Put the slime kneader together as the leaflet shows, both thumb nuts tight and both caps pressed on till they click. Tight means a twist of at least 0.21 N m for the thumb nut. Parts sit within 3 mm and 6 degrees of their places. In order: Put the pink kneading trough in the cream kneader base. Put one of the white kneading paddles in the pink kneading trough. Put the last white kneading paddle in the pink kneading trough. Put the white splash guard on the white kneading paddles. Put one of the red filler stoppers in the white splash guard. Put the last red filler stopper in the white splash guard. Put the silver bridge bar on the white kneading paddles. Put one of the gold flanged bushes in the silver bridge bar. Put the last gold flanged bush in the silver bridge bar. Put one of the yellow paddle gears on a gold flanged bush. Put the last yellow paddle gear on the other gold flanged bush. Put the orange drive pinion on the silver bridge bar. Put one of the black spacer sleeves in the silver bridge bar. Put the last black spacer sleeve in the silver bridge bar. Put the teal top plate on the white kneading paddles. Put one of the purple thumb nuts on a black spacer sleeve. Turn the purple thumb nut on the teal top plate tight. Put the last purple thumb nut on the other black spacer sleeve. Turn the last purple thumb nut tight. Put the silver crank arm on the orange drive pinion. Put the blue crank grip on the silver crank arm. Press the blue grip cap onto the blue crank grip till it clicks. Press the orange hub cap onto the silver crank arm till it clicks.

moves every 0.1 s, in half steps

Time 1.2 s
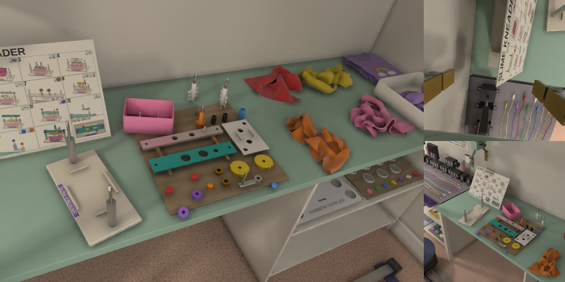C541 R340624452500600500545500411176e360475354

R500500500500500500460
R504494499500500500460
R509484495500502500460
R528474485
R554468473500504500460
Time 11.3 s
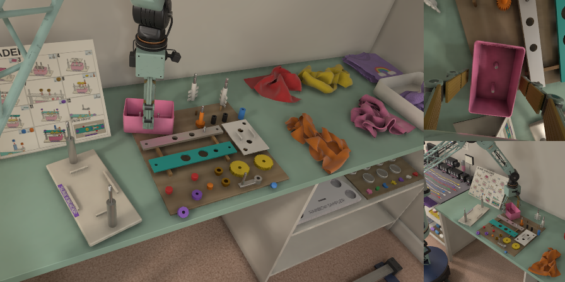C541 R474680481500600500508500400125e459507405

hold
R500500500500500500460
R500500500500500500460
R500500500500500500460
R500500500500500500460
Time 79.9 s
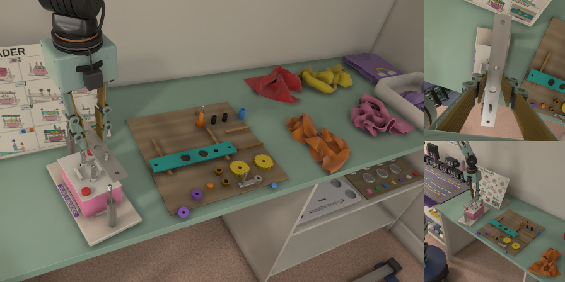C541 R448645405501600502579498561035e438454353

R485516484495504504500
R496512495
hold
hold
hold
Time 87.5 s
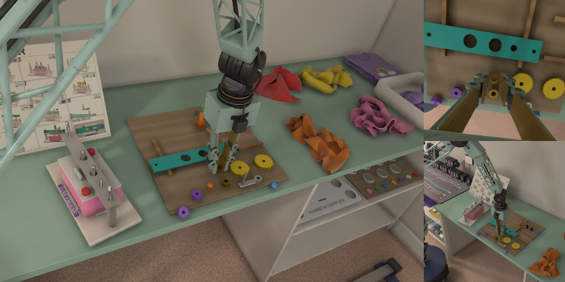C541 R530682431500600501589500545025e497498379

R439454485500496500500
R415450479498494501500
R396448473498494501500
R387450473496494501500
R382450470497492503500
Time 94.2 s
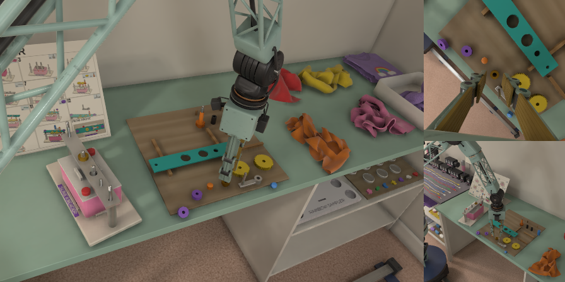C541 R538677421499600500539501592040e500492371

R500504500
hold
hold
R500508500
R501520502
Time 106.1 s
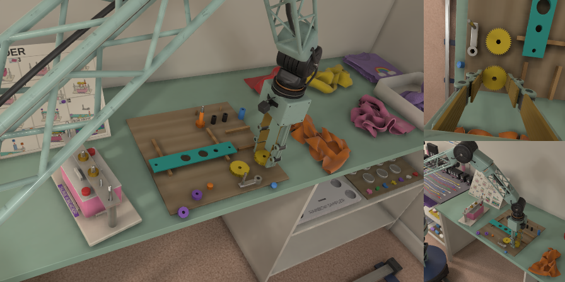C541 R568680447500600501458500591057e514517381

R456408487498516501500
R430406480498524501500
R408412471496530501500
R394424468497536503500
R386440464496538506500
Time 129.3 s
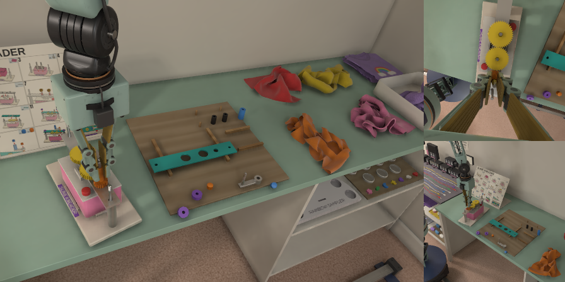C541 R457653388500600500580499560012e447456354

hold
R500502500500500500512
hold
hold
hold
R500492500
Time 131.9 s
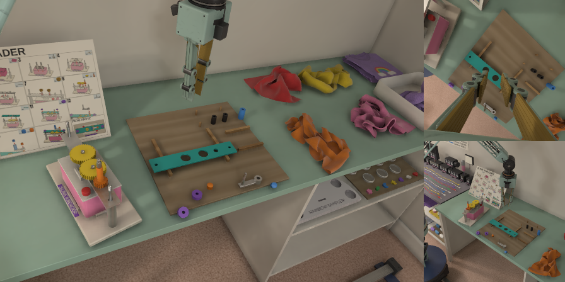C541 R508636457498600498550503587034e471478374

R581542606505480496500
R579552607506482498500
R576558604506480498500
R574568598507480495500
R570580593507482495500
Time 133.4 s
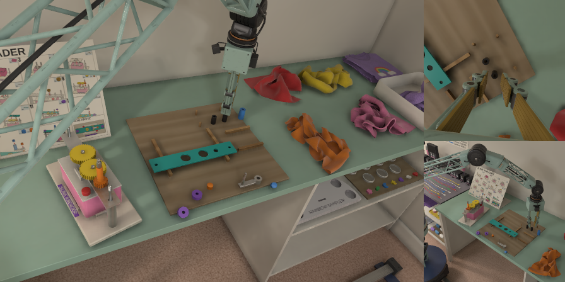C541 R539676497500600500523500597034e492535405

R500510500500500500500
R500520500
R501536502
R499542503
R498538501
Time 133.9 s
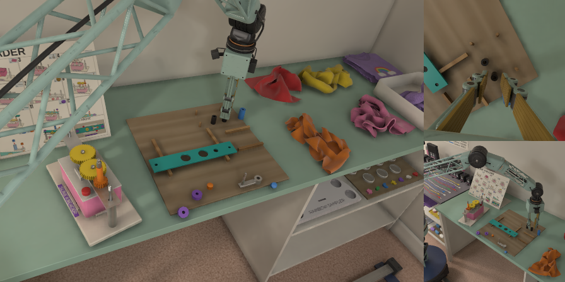C541 R539683498500600500523500597034e493540407

R500524500
hold
hold
hold
R500500500500500500466
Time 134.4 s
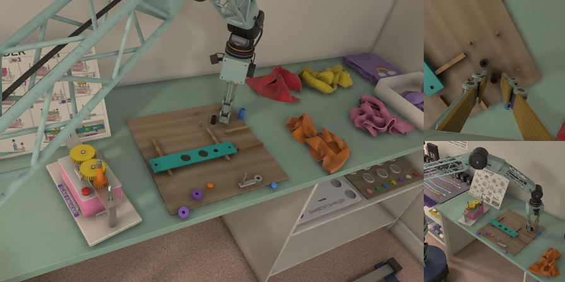C541 R539686498500600500523500597034e493541407

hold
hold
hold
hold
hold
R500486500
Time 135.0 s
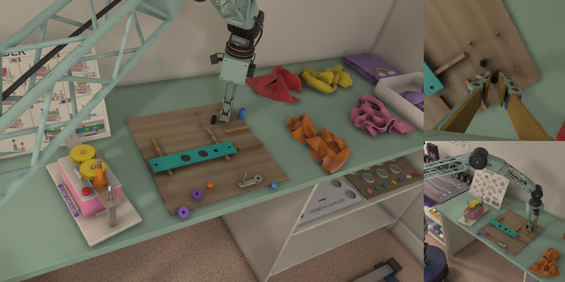C541 R539686498500600500523500597017e493541407

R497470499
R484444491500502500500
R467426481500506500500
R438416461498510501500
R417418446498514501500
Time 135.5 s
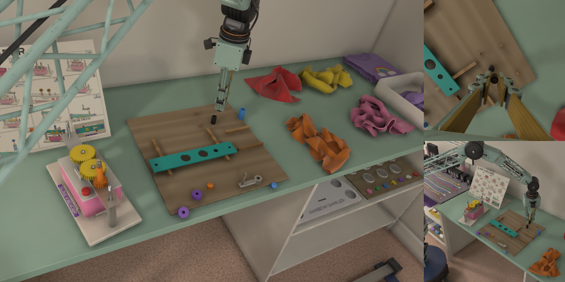C541 R530670492501600502528498596017e488525402

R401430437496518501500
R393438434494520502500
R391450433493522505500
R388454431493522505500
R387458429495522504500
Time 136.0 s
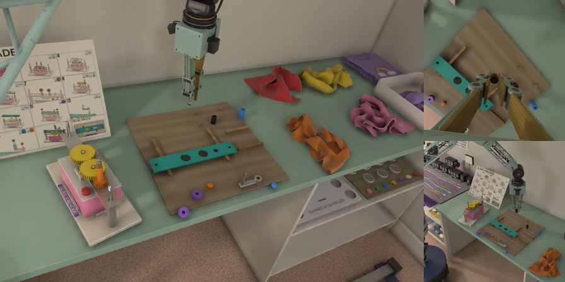C541 R503655476501600502545497589017e471496391

R385464428495522504500
R387468428495522504500
R385470428493522505500
R385472428493522505500
R385474428495522504500
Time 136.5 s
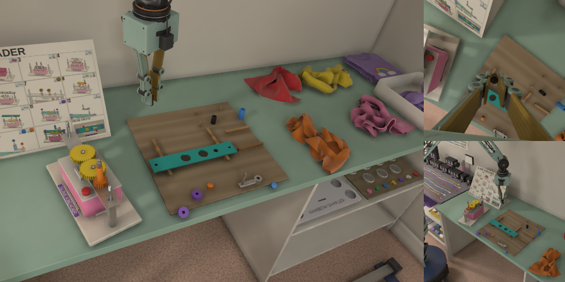C541 R474647457501600502562498579017e454477380

R385478428495522504500
R382480427495522504500
R382484427495520504500
R385486428495520504500
R390490431495518504500
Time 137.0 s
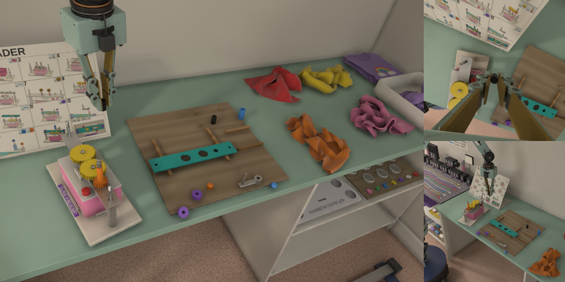C541 R444643439502600502575498566017e436464369

R399494438495516504500
R417502450497512503500
R436508462
R461514476
R481514488498502505500
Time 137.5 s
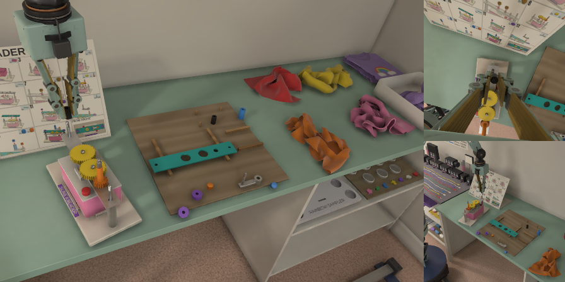C541 R427644428501600501579498561017e425460363

R495512498
R500506500499500503500
hold
hold
R498506501
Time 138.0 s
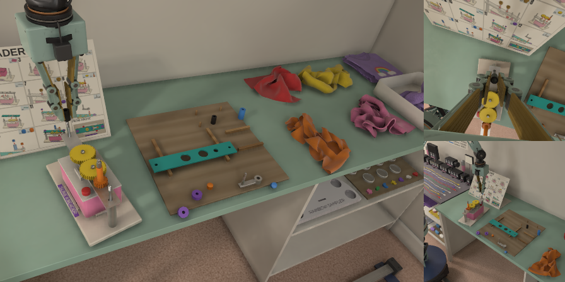C541 R427645428500600500580500560017e425461365

R498514501
R498518501
R500520500
R500530500
R500542500
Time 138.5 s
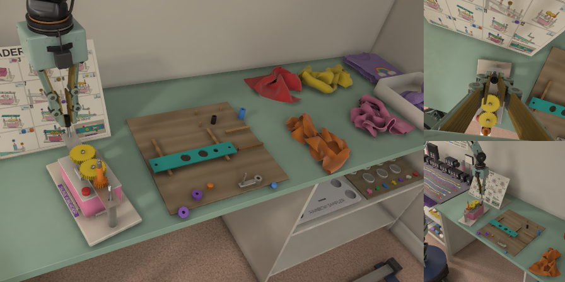C541 R427651428500600500580500560017e425464368

R500548500
R500544500
R500532500
R500520500
R499508498
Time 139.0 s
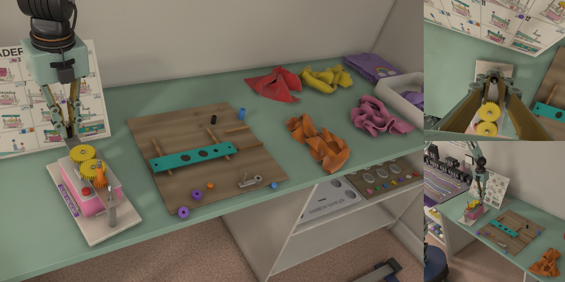C541 R427660428500600500580500560017e426469375

hold
hold
R500502500500500500512
hold
hold
hold
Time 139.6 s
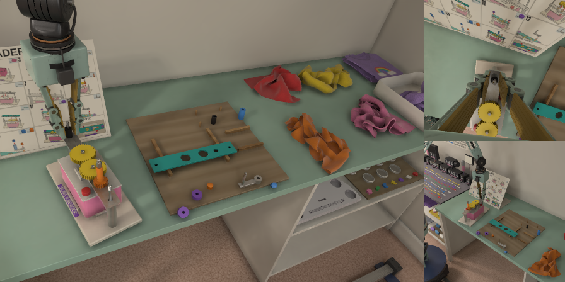C541 R427660428500600500580500560028e425469376

hold
hold
R500498500
R500486500
R500472500
R500452500
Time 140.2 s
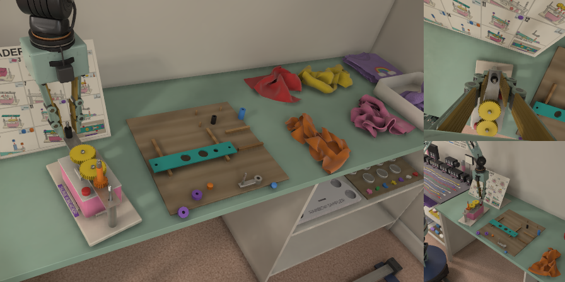C541 R427657428500600501580500560029e425468374

R503440501498500501505
R514442508
R529452519
R557466536
R582472552
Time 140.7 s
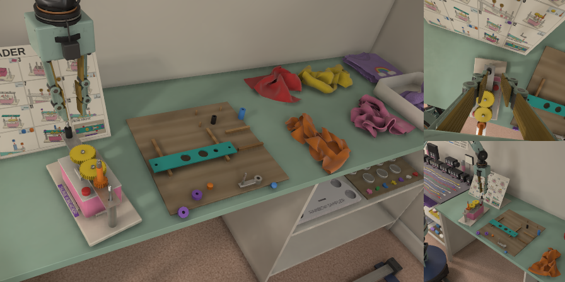C541 R432644432500600500580500560034e429462366

R605480567
R613486572
R618494575
R618502575
R618508575
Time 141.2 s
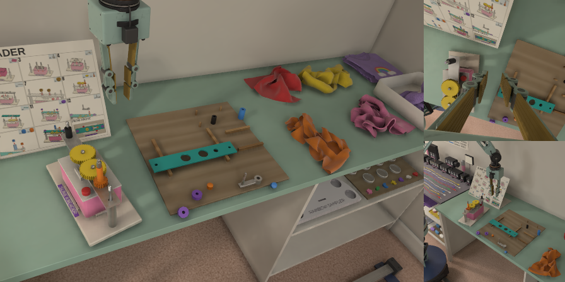C541 R460641449498600499580502561034e445469373

R618510575
R618514575
R617520575
R617526575
R616532574
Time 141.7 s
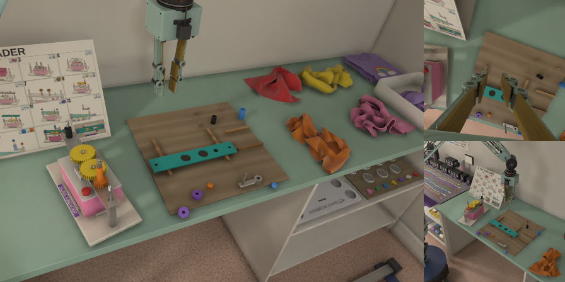C541 R490644468498600498580503560034e462484384

R615538572
R613546571
R608558570
R602568566
R588582556
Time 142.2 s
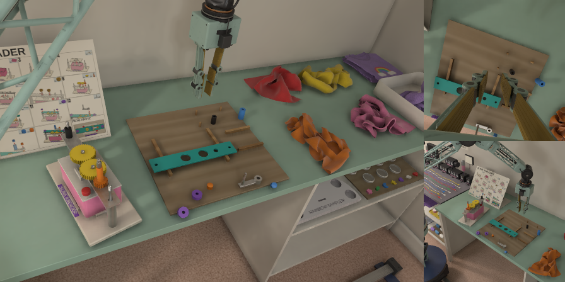C541 R518656486498600497580503560034e479508397

R570586544
R546584530
R526574518
R510554509
R501534504
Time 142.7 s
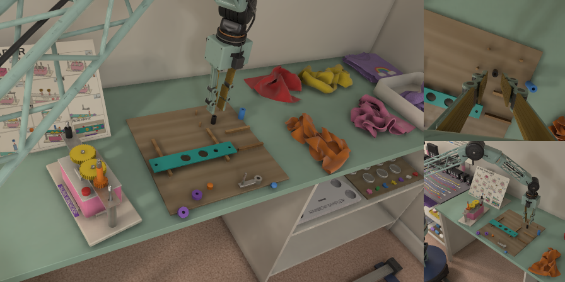C541 R529675493498600498580502560034e487527404

R498516501
hold
hold
hold
R497508499
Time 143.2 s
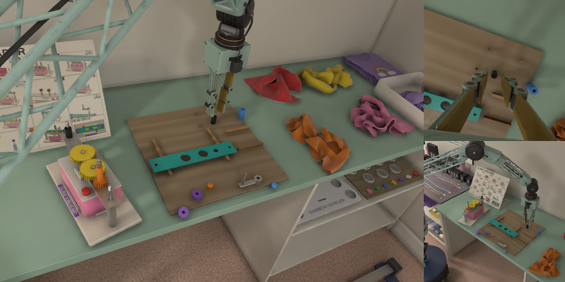C541 R529677493500600500580500560034e487527404

R499520498
R500534500
R500542500
R500536500
R500522500
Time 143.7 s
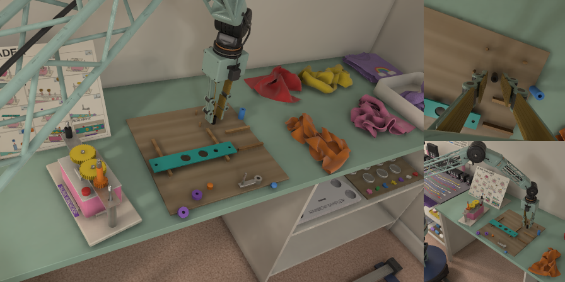C541 R529684492499600499580501560034e488532406

R500510500
hold
hold
R500500500502500499466
hold
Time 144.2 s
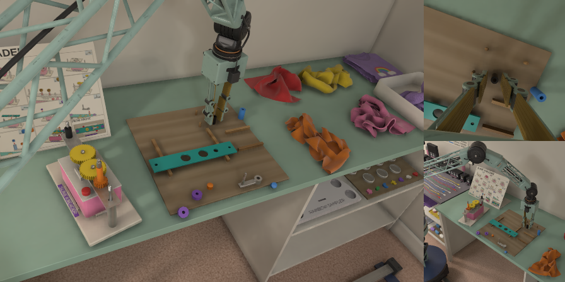C541 R529686492500600500580500560033e488532406

R500500500
hold
hold
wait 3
R500486500
R499470498
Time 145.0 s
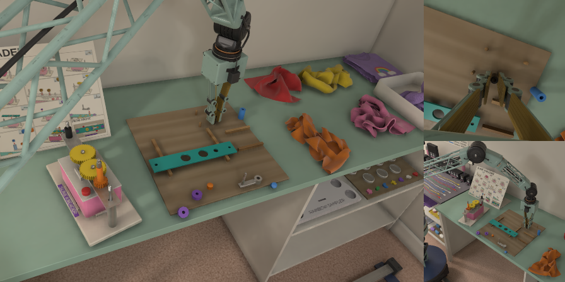C541 R529685492500600500580500560017e488531406

R492444484
R481428467
R464416439
R453418415
R444430397
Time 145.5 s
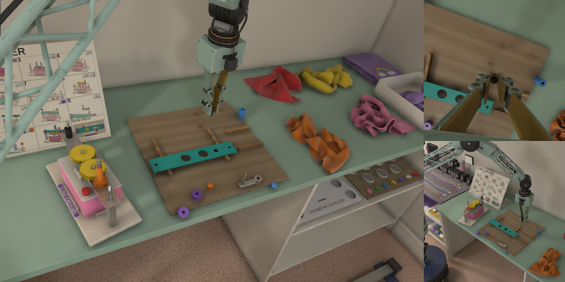C541 R523668481501600503580497560017e483509396

R439438391
R436448389
R436454388
R437458385
R436464383
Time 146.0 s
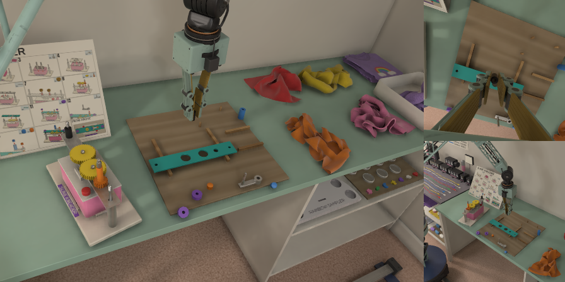C541 R507655453501600503580497560017e472482378

R435466381
R434470382
R433472380
R433476380
R434478382
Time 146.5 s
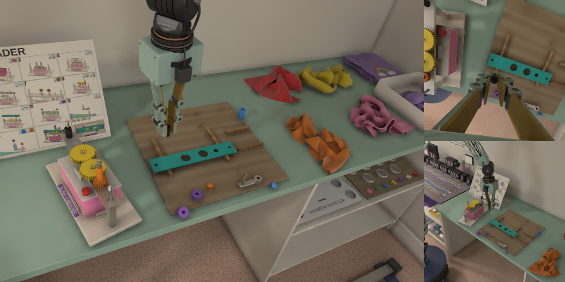C541 R490647423501600503580497560017e462464361

R433480380
R433482380
R433486380
R438490387
R444496397
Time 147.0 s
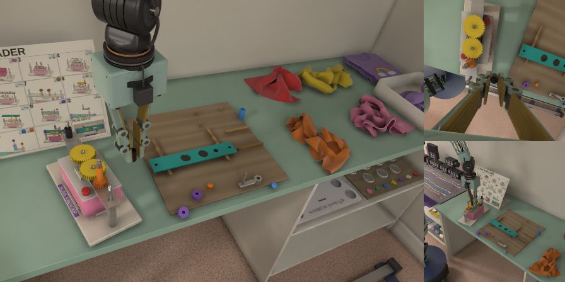C541 R473642393501600503580497560017e453451344

R453502415
R462506435
R479512461
R490514480
R498512494
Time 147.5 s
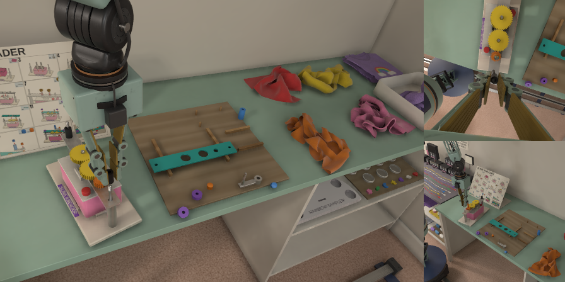C541 R465644378500600501580499560017e450449340

hold
hold
hold
R500506500
R500514500
R501520502
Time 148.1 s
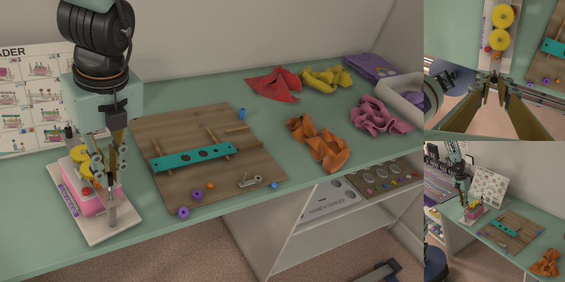C541 R465646378500600500580500560017e451450342

R501522502
R500530500
R499540498
R500548500
R500544500
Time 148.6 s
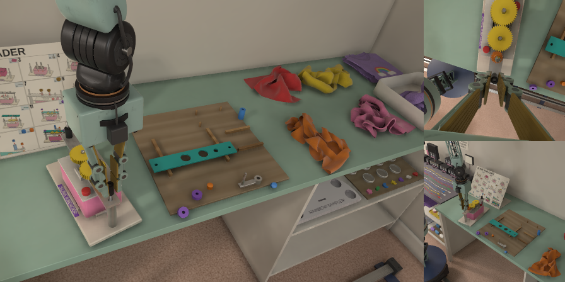C541 R465655378500600500580500560017e454456351

R500534500
R500520500
R500508500
hold
hold
R500502500500500500512
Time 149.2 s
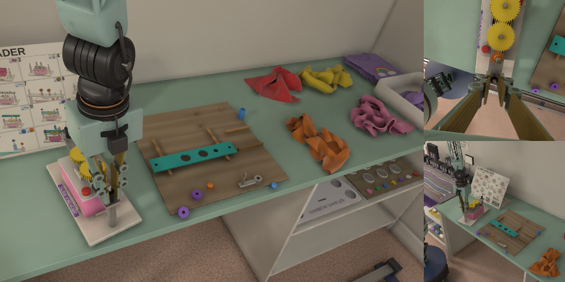C541 R465660378500600500580500560017e456459356

hold
hold
hold
hold
hold
R500492500
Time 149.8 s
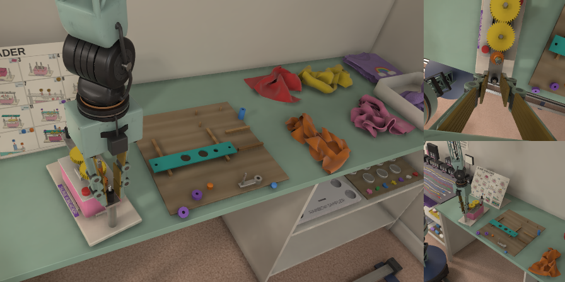C541 R465660378500600500580500560029e456460357

R500482500
R500462500
R500442500
R507432506498498501539
R513434518498492501500
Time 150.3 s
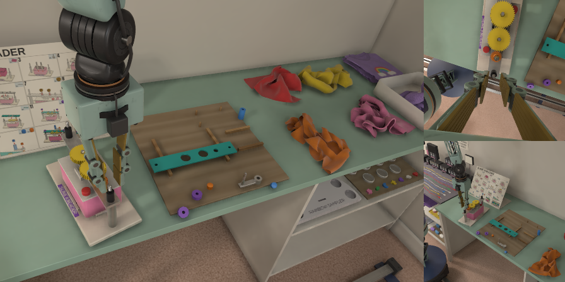C541 R465647379500600501579500561029e452452345

R531446542498480501500
R550454569500468500500
R567468590500458500500
R576482604500450500500
R579496607499446498500
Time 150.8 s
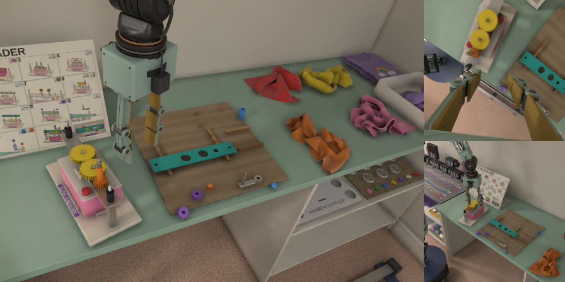C541 R480638399499600500554501584068e455451343

R580508609501446497500
R577520607501446497500
R579530605504446499500
R575544602504446499500
R572554599505446496500
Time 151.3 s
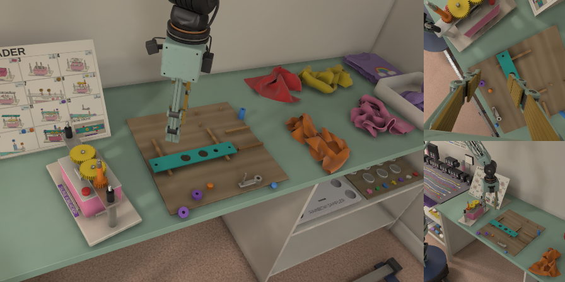C541 R499644425498600498509502600068e467465360

R568570594505444496500
R562584583506446498500
R552596570506448498500
R537600552507452497500
R524592534507462495500
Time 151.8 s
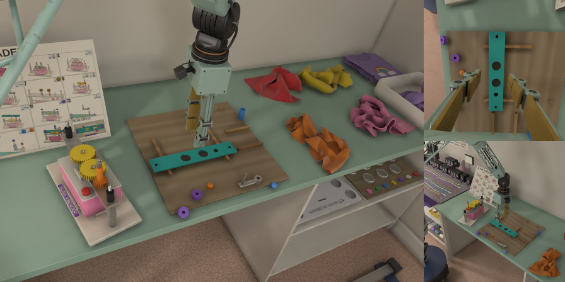C541 R512666443498600498464502593068e480487379

R513580518507474495500
R505562507505486496500
R501542502
R500522500
R497510499
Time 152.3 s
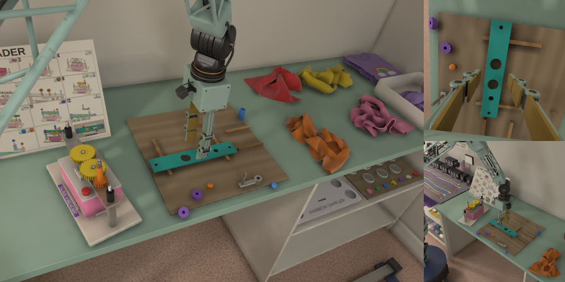C541 R514677445500600499456501590068e483496385

hold
hold
hold
R501510502
R501520504
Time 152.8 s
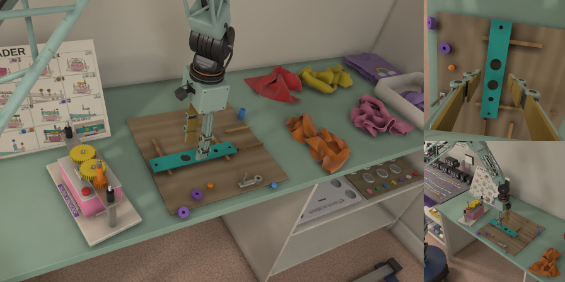C541 R513679445500600500456500590068e483496386

R503534501
R500540500
R500536500
R501524502
R500510500
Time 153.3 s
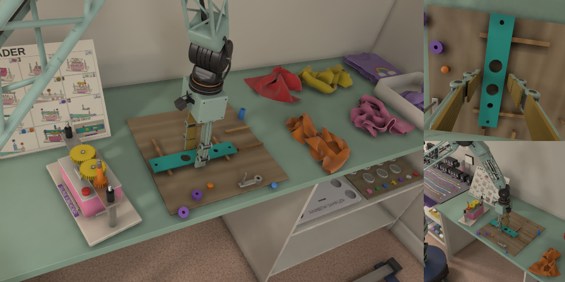C541 R514687445500600500456500590068e485502389

hold
hold
R500500500500500500460
R500500500500500500460
R500500500500500500460
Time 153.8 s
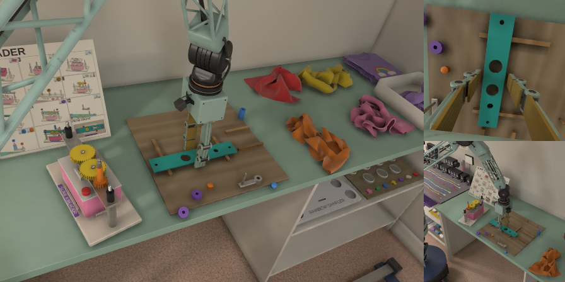C541 R514687445500600500456500590061e485502390

R500500500500500500460
R500500500500500500460
R500500500500500500490
R500500500500500500490
R500500500500500500490
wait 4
R500488500
R500470500
R494440496500508500500
